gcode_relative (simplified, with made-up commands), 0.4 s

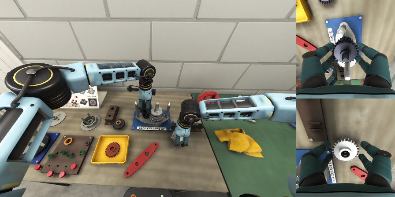R 362 -170 47, 0 0 -100, -100 8 0, 70, tips 19 -43 131, 19 43 131, -19 43 131, -19 -43 131. L 503 -5 141, 0 1 -100, 98 -20 0, 52, tips 19 34 130, 19 -34 131, -19 -34 131, -19 34 131. Base. Head -2 45. Camera 136 -4 563, 71 -3 -70, -4 -100 0

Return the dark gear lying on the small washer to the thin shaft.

T1 G91 G1 X0.0 Y0.0 Z0.0 A0.0 B0.0 C0.0 S70.1
T2 G91 G1 X-0.2 Y0.3 Z-8.0 A0.1 B-0.4 C6.1 S36.9
